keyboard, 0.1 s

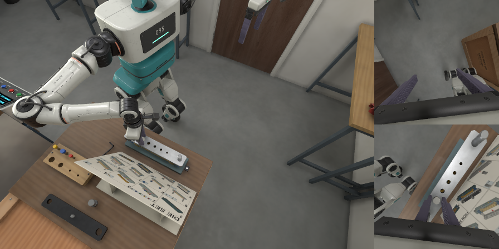R -181 806 357, 0 100 0, -6 0 -100, 32. L 314 565 805, 0 100 0, -64 0 -76, 128. Base. Camera 910, 3 88 48, 100 -4 0

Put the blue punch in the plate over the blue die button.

R> a1 r5 z5
